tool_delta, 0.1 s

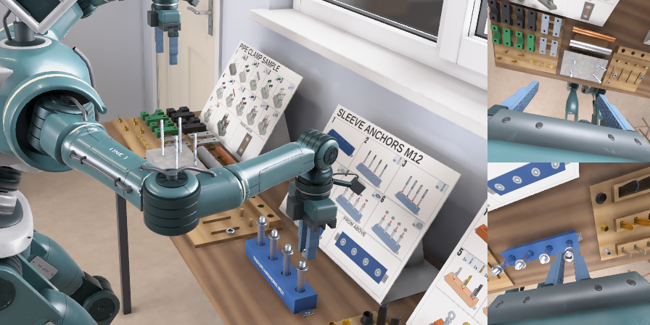R 145 660 1033, 0 100 0, 37 0 -93, 18. L -188 459 1645, 0 100 0, 40 0 -92, 110. Base. Camera 1547, 1 42 91, 100 -4 0

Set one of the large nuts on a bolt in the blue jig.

R492500504500500500482 L500500500 B500500500
